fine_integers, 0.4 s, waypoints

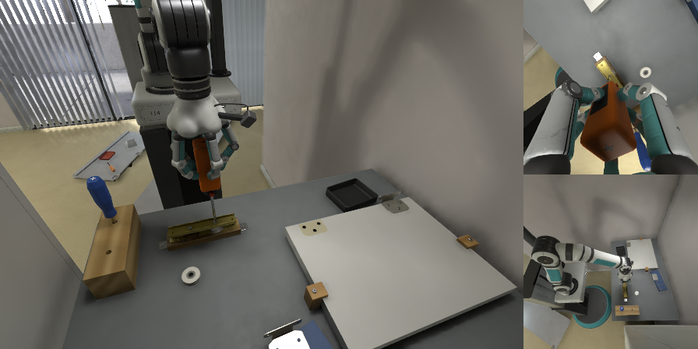R 497 54 206, 1 1 -100, 0 -100 -1, 38, tips 0 -29 145, 25 -7 144, 14 22 144, -14 22 144, -26 -8 144. Camera 923 31 493, -76 26 -59, 31 95 1
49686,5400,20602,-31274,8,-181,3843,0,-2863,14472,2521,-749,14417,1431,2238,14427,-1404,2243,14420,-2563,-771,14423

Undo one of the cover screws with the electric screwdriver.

49600,5335,19932,-31273,-2,-120,2409,0,343,12492,-1283,424,11449,-832,-1075,11433,808,-1075,11431,1329,337,11433
